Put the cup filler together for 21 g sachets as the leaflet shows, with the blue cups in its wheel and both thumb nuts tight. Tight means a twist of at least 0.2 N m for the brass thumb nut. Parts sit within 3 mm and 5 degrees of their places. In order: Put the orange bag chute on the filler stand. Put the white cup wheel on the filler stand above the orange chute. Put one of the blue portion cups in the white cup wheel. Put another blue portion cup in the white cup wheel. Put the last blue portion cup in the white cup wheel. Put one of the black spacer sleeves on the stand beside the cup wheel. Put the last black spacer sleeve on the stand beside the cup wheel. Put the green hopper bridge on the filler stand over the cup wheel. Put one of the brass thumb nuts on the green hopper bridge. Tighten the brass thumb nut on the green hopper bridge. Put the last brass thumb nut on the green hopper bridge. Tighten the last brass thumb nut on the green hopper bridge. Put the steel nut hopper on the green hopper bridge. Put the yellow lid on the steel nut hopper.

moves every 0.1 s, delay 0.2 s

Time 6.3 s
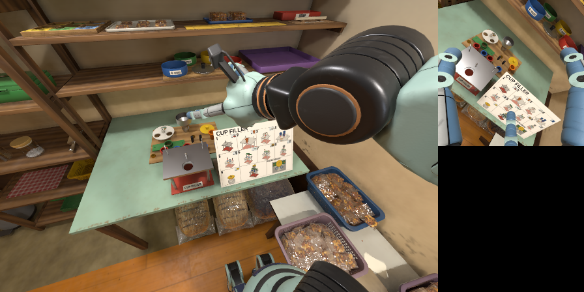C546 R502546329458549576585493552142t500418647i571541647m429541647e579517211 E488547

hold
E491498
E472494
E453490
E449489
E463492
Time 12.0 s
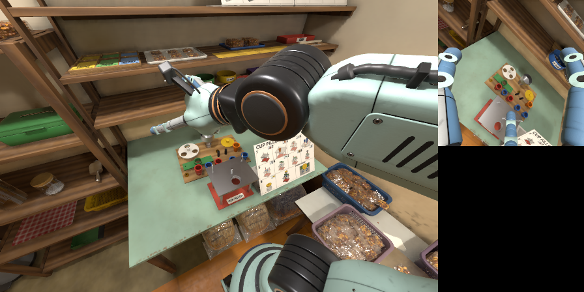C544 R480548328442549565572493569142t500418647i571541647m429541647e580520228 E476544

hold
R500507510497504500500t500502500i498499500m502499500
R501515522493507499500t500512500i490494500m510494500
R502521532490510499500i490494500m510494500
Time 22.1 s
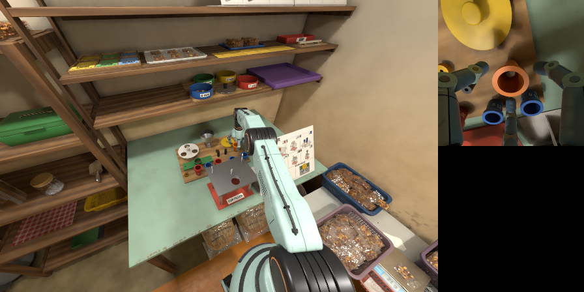C544 R530677437499600504591502458072t500456647i538522647m462522647e537591351 E476544

hold
Rt500506500i495497500m505497500
Rt500506500i495497500m505497500
Rt500506500i495497500m505497500
Rt500506500i495497500m505497500
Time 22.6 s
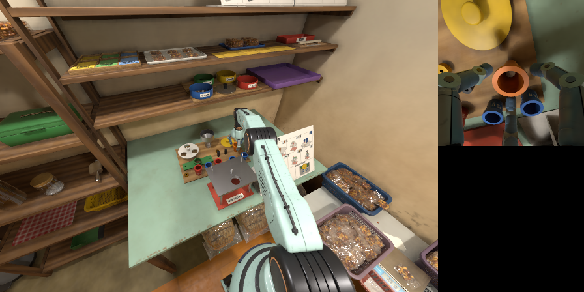C544 R530677437499600504591502458058t500464647i533519647m468519647e537591351 E476544

Rt500506500i495497500m505497500
Rt500501500i498499500m501500500
Rt500505498i494496498m507496498
Rt500510496i487493495m513492495
Rt500515494i482490492m518489492
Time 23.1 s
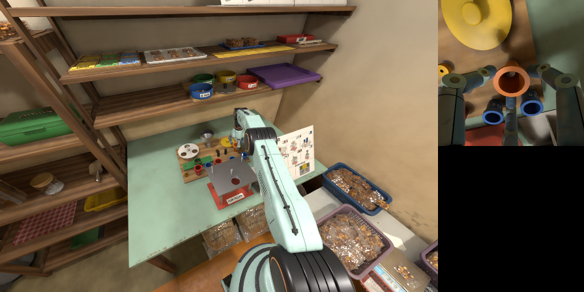C544 R530676437499600504591502458051t500468647i529517647m471517647e537591351 E476544

Rt500514495
hold
Ri484490494
hold
R500496500
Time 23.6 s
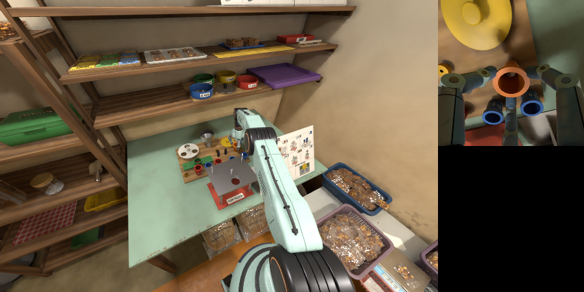C544 R530677437499600504591502458048t500469646i527516646m472517646e537591351 E476544

R500491500
R500481500
R500470500
R498465495
R496470488498499500500
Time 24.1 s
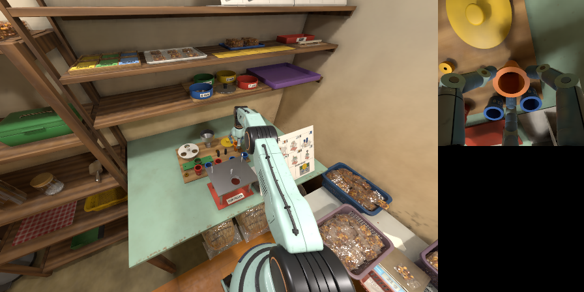C544 R530670437499600504591502458048t500469646i528516646m472517646e537586350 E476544

R494468482497497499500
R493463477497497499500
R493459473497497500500
R493460471497496500500
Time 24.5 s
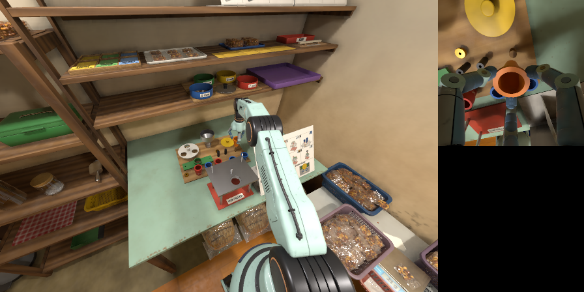C544 R528656431500600502592501460048t500469646i528516646m472517646e536569345 E476544

R493461469497496500500
R493463467498496500500
R494466464498496500500
R495469462498496500500
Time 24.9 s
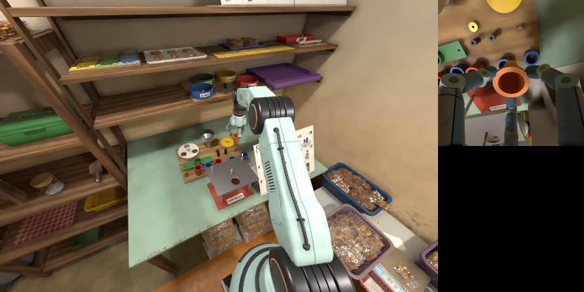C544 R525639418500600499594500465048t500469646i528516646m472517646e535549334 E476544

R495473460498496500500
R495477457499496500500
R496483455499496500500i484491494m516488493
R497488453499496500500
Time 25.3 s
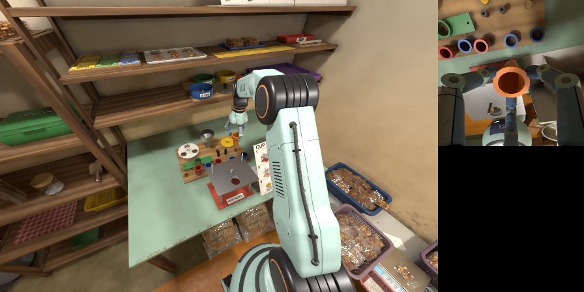C544 R523626401500600498596499471048t500469646i528516646m472517646e534532319 E476544

R498494452499495500500
R499499452499495501500
R500502451499495501500
R502505452500495500500
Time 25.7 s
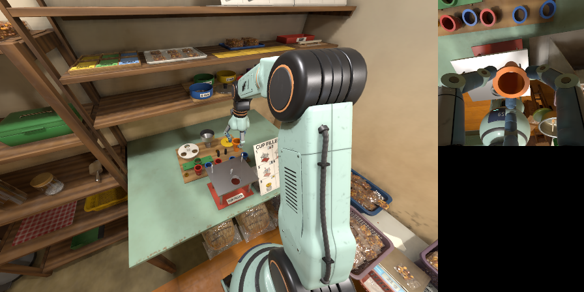C544 R522622380500600498598499478047t500469646i527516646m472516646e536520302 E476544

R502511453501495500500m515492495
R500517455502495501500
R497520464502495501500
R496519476502496501500
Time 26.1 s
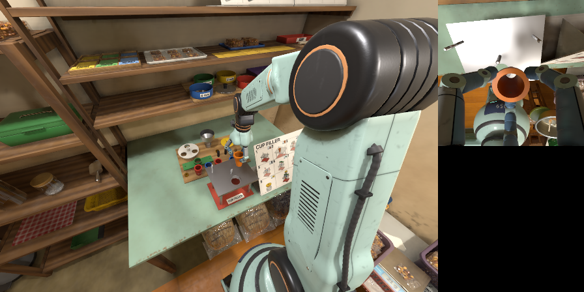C544 R522625359499600500599500486044t500470646i526515646m473514646e537513287 E476544

R497517487501497500500
R498513495
R499509500
R500506501i487490495
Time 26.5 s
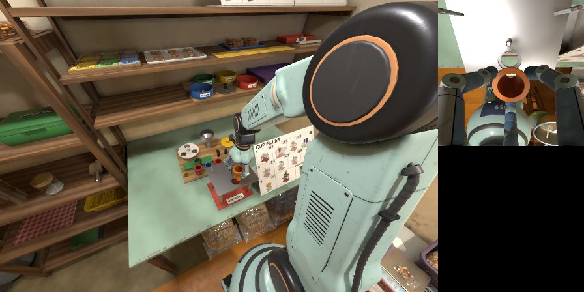C544 R521633350499600502600501491044t500470646i526515646m474515646e537513285 E476544

R501503500
hold
hold
R498506502506500503500
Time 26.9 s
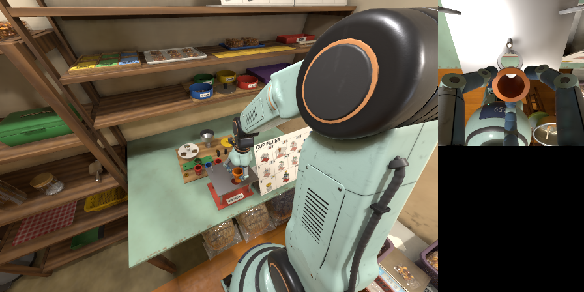C544 R521636349499600502600501491044t500470646i527515646m474515646e537513287 E476544

R497511503511500505500
R498507501509500504500
R499502500
Ri485491494m513490494
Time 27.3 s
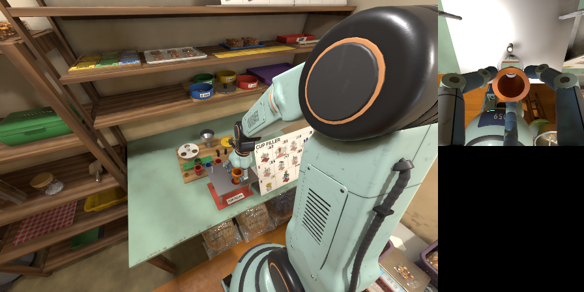C544 R520638350494599512599507492044t500470646i527514646m474515646e537513285 E476544

hold
hold
R500501500
R500503500501500501500
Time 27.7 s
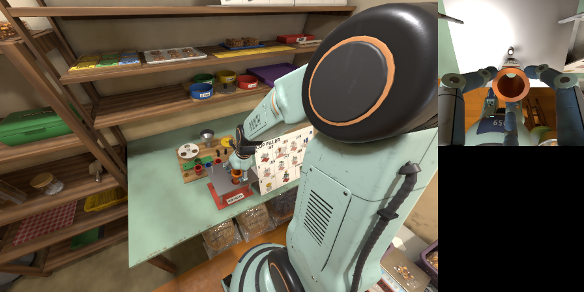C544 R520639351493599513599508492044t500470646i526515646m474514646e537513285 E476544

R500503500
R500502500
R500504500
R500507500
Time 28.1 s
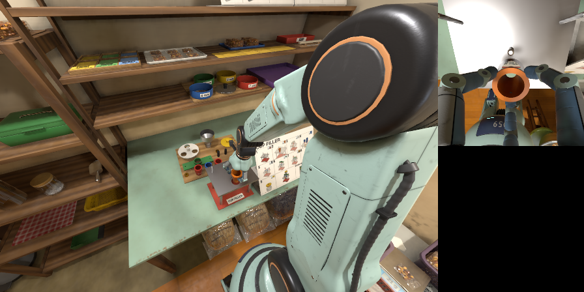C544 R520640351492599514599509492044t500470646i526515646m474514646e537513285 E476544

R500511500
R500515500
R501517500
R501516500
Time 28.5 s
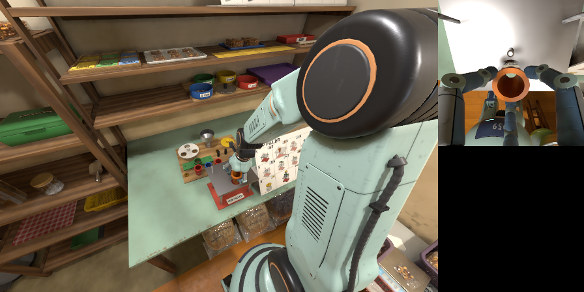C544 R520643351492599514599509492044t500470646i526515646m474514646e536514289 E476544

R500511500
R500505500
hold
hold
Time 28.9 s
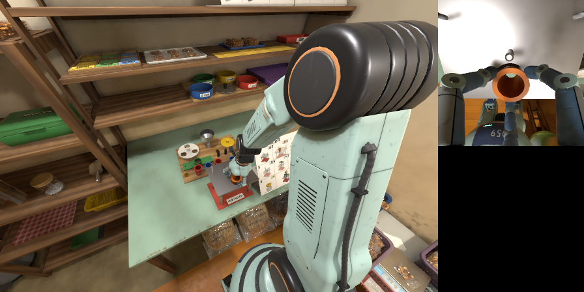C544 R520649351492599514599509492044t500470646i526515646m474514646e535516293 E476544

Rt500510497i489493496m510493496
R500499500t500503499i496498499m504498499
Rt500499500i501500500m499500500
Rt500497500i503502500m497501500
Rt500495500i504502500m496502500
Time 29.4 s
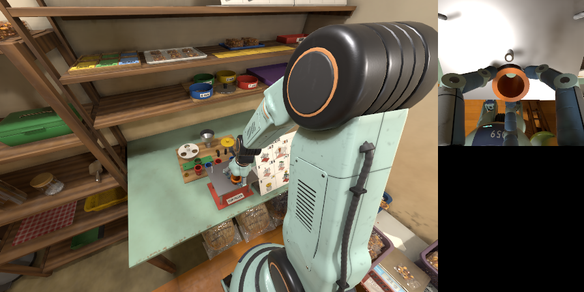C544 R520649351492599514599509492046t500469646i527515646m473515646e535516293 E476544

Rt500490500i508505500m492505500
Rt500492500
Rt500495500i505503500
Rt500499500
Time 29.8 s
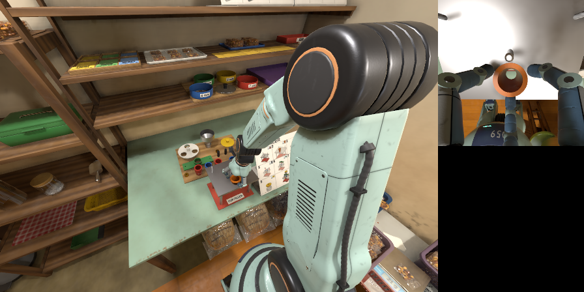C544 R520649351492599514599509492062t500460646i534519646m467518646e535516293 E476544

Rt500494500i505503500m493505500
R500499500t500493500i506504500m490506500
R500497500m489507500
hold
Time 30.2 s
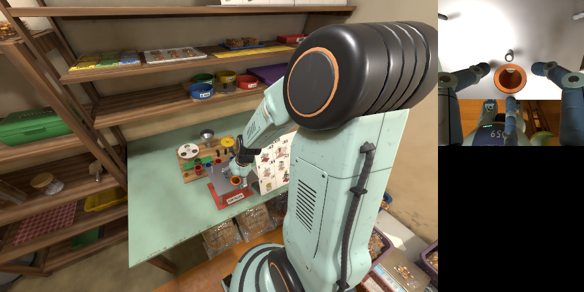C544 R520649351492599514599509492073t500455646i538522646m462522646e535516293 E476544

Rm499501500
Rm503499500
hold
hold
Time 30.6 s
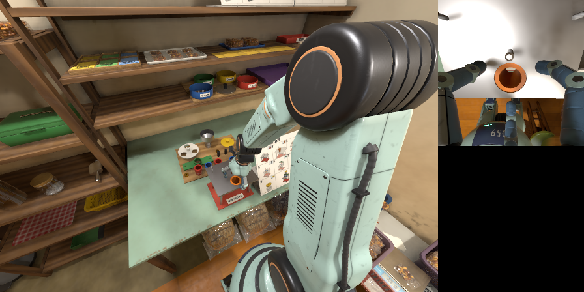C544 R520648351492599514599509492082t500452646i541524646m456526646e536516293 E476544

R500492499m501499500
R500486499
R500489499
hold
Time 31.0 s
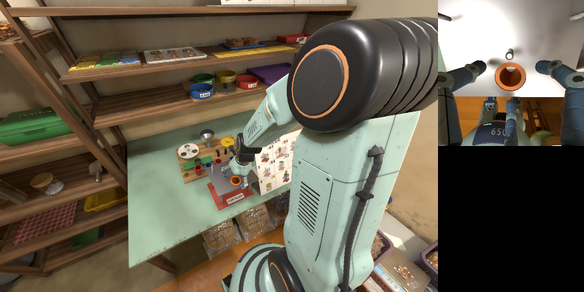C544 R520645350492599514599509492080t500452646i541524646m458525646e536514290 E476544

hold
hold
R500494500499505502500t500506500i495497500m505497500
R498486502498509504500t500512500i490494500m510494500
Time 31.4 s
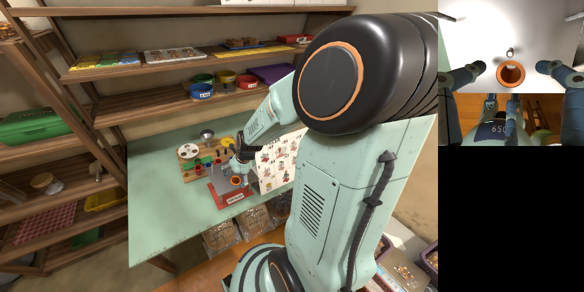C544 R520644350492599514599509492080t500452646i541524646m458524646e536514289 E476544

R491476509499508506500t500512500i490494500m510494500
R483468516500504506500t500512500i490494500m510494500
R477471519501494503500t500505500i491495500m510494500
R475478521503486500500t500505500i496498500m504498500
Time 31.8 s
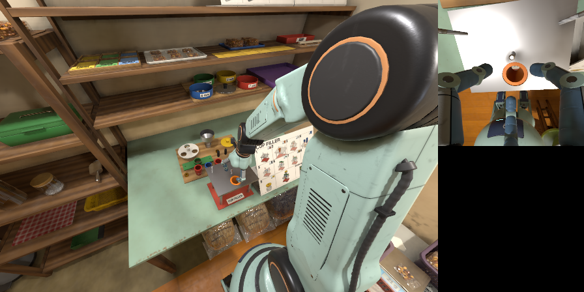C544 R516634354486598514597516482057t500465646i531518646m468519646e538513284 E476544

R475486522504482498500t500504500i496498500m503498500
R477491522504482498500t500502500m501499500
R477495524504482497500t500506499i492495498m508496498
R476498527505482497500t500502499i498498499m502499499
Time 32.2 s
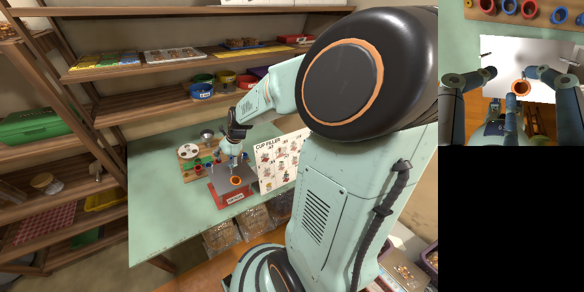C544 R505627363485598515599514506045t500470646i526515646m473516646e535514287 E476544

R473503533506483497500t500507498i492495497m508495497
R471508538506484497500t500498501i503502502m498501502
R471513540505485498500i503502502m498501502
R471516541505487499500i505503502
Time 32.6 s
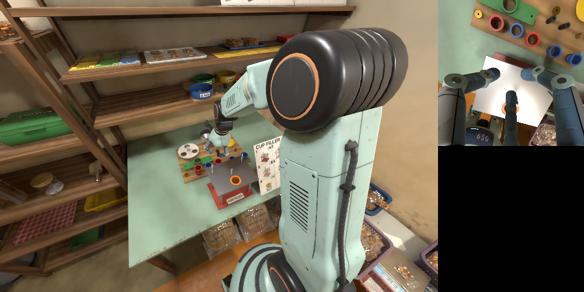C544 R493628378486597519594507533033t500475645i520511645m479512644e529519299 E476544

R470519541505488499500
R469521540505488498500
R468522539505487498500
R468522537504487498500
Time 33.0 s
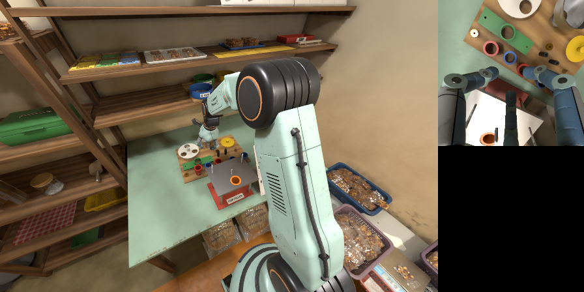C544 R480636396485597522586502551041t500471647i525514647m476514647e520531314 E476544

R466524536505486498500
R466526534505486498500
R468528531505487498500
R468533530506486497500
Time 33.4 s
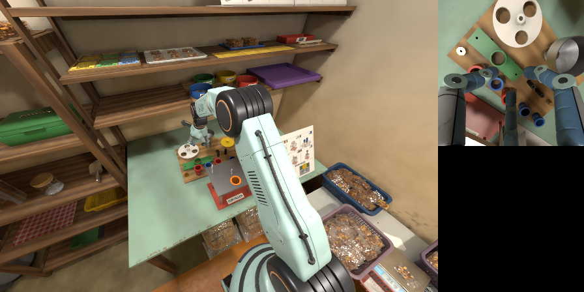C544 R466646411484596524574495567042t500471647i525514647m475514647e511548326 E476544

R469536528506486497500
R472536525506487498500
R477531520505490499500
R483524513504492499500
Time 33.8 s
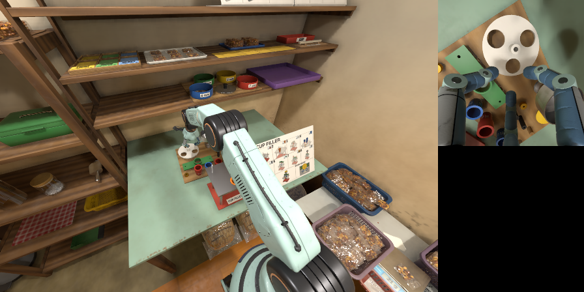C544 R452661423484595527558487581042t500471647i525514647m475514647e502571335 E476544

R491514507
R498505502502499500500
R500500501
hold
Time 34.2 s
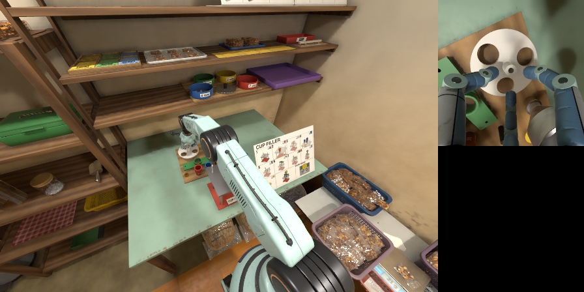C544 R448668427483594529551483584042t500471647i525514647m475514647e500581337 E476544

R500500500
hold
R500501500
R498509503
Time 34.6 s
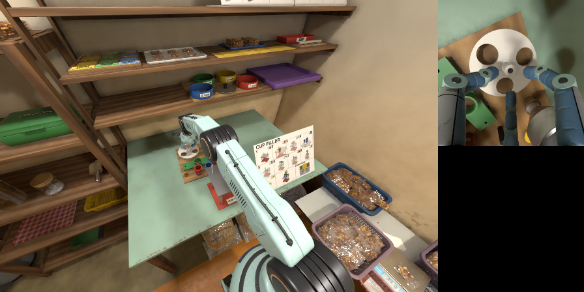C544 R447668427483594530551483584042t500471647i525514647m475514647e500581337 E476544

R497517506
R497520505
R498518504
R498514502
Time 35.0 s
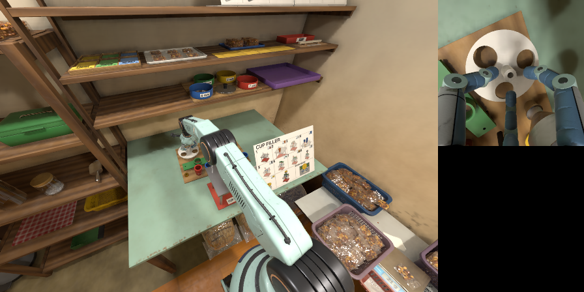C544 R447674428483594530551483584042t500471647i525514647m475514647e499588338 E476544

R499510501
hold
hold
hold
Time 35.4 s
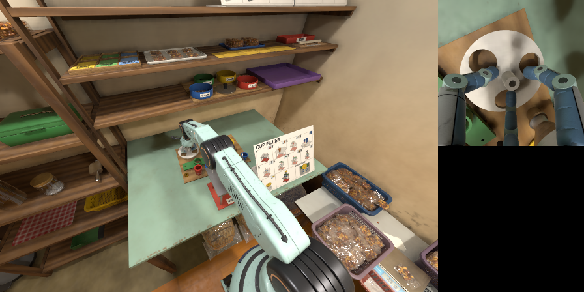C544 R446678429483594530551483584042t500471647i525514647m475514647e499593339 E476544

Rt500505500i495497500m505497500
hold
Rt500505500
Rt500505500i495497500m505497500
Rt500505500i495497500m505497500
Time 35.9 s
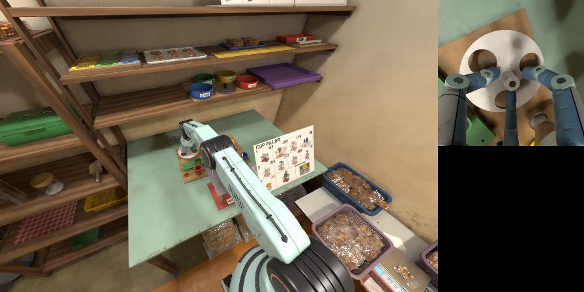C544 R446678429483594530552483584033t500475647i521512647m479512647e499593339 E476544

Rt500505500i495497500m505497500
Rt500505500i495497500m505497500
Rt500505500i495497500m505497500
Rt500505500i499500500m501500500
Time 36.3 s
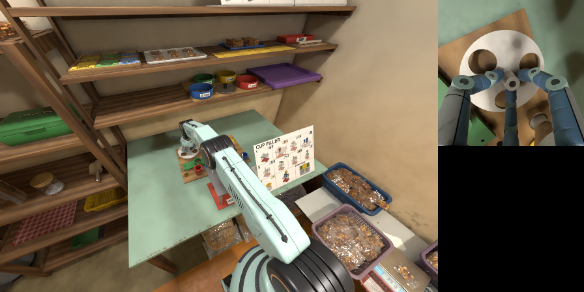C544 R446678429483594530552483584022t500481647i516509647m484509647e499593339 E476544

Rt500505497i493496496m507496496
Rt500509495i487493492m513493492
R500501501t500512493i482489489m518489489
Ri483491491
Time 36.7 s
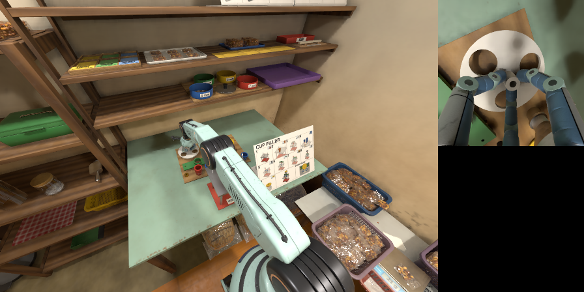C544 R446678429483594530552483584017t500484646i515508647m486509647e499593339 E476544

Ri484492491
hold
hold
R500495500
R500489500
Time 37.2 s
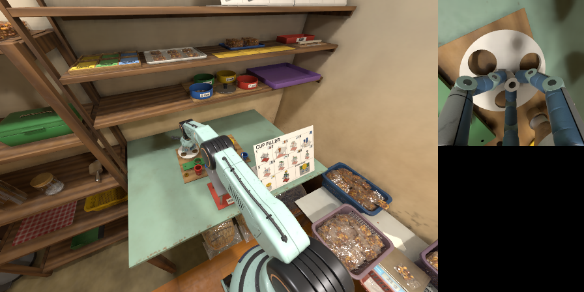C544 R446678429483594530552483584016t500484646i514507646m486508646e499594339 E476544

R499480500
R501473499
R508472495498500500500
R515473490496500500500
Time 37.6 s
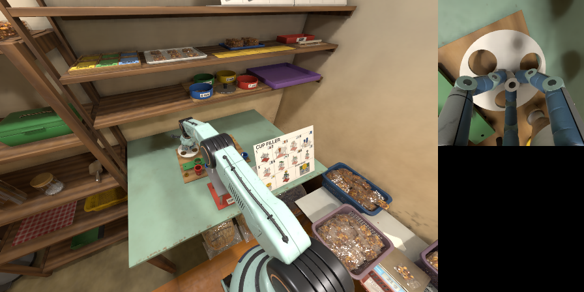C544 R446672429483594530552483584016t500484646i514507646m486508646e499587338 E476544

R522471484496500500500
R527466480497499499500i485494492
R529464476498498499500
R529467475498498499500
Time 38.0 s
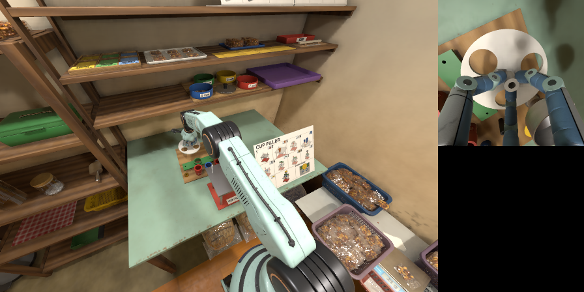C544 R453659424483595526551486585016t500484646i514507646m486508646e505567335 E476544

R530470474498498499500
R531471472498498499500
R530473470
R531474470
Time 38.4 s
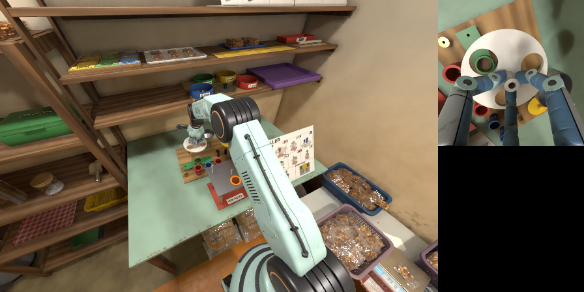C544 R466645413483596524549487586016t500484646i513508646m486508647e513546326 E476544

R532476469499499499500
R532477468
R532479467
R532481466500499499500
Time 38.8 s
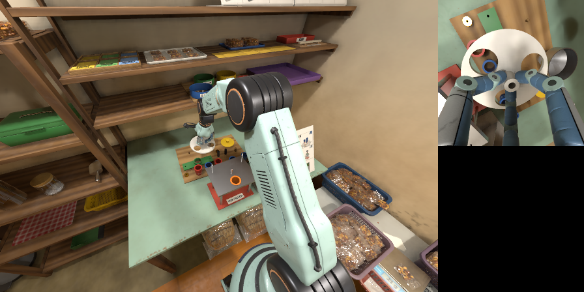C544 R480634399483596523547487587016t500484646i513508646m486508647e522530313 E476544

R532484465
R532486464500500499500
R533489463501500499500
R533492463501500499500
